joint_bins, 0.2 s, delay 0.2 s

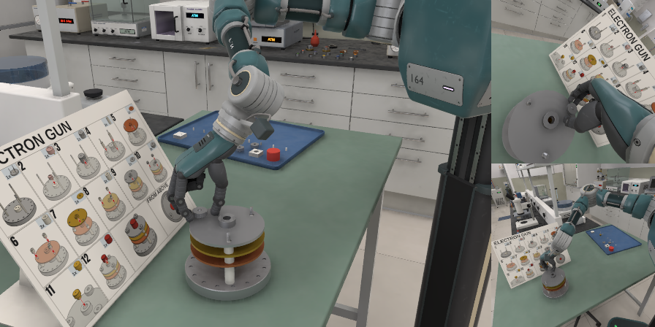R joints 100 28 -116 106 54 -70 102, 564 -32 119, -1 1 -100, 98 -20 -1, 30, tips 15 24 125, 23 69 125, 6 70 125, -10 40 66, -21 38 58. Torso joints 754. Base. Camera 805 635 523, -40 -82 -41, -90 44 -1

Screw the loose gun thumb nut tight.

138 134 112 119 161 183 46 80 128 128 128 128 128 128 128 128 128 128 128 128 128 128 128 129 128 128 128
